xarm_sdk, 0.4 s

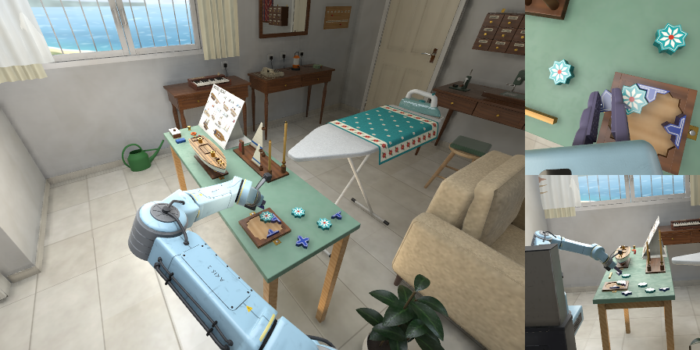R 646 -236 80, 29 -62 -73, -90 -44 1, 16. Base. Camera 15 139 723, 70 -42 -57, -51 -86 0
arm.set_servo_cartesian([646.3, -236.4, 80.2, 179.5, -43.1, -63.8])
arm.set_gripper_position(189)
base.move(0.0, 0.0, 0.0)

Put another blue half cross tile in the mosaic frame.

arm.set_servo_cartesian([598.1, -186.6, 76.1, 179.4, -43.4, -80.6])
arm.set_gripper_position(145)
base.move(0.2, 0.0, 0.0)
